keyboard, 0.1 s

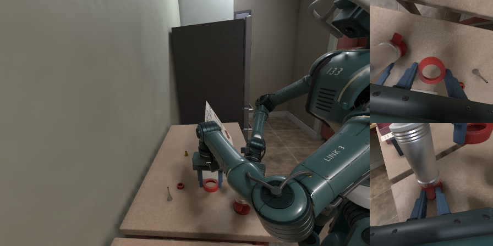R 178 510 538, -44 52 -74, -86 0 51, 19. L 49 445 521, -1 100 1, -98 -1 17, 56. Base. Camera 555, -4 36 93, 100 10 0

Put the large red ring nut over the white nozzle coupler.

R> x19 L> d9 r20 s1 e2 x10
